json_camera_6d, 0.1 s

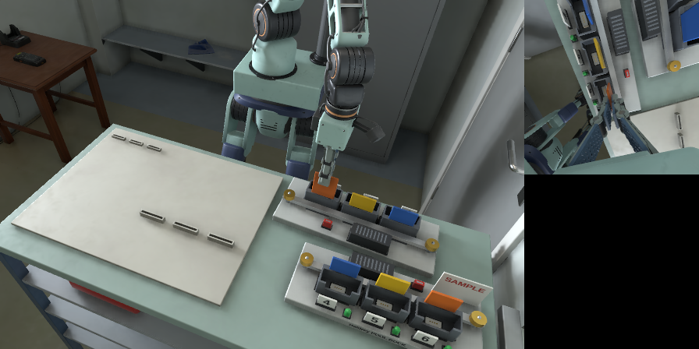R 147 5 881, -5 71 70, -40 63 -67, 4. Base. Camera 1616, 5 -72 -70
{"arm": {"position": [0.147, 0.005, 0.881], "rotation": [0.916, 0.309, -0.256, -0.399, 0.627, -0.669], "gripper": 0.004}, "base": [0.000, 0.000, 0.000]}

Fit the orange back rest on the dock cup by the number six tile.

{"arm": {"position": [0.146, 0.013, 0.890], "rotation": [0.916, 0.309, -0.257, -0.399, 0.628, -0.668], "gripper": 0.000}, "base": [0.000, 0.000, 0.000]}
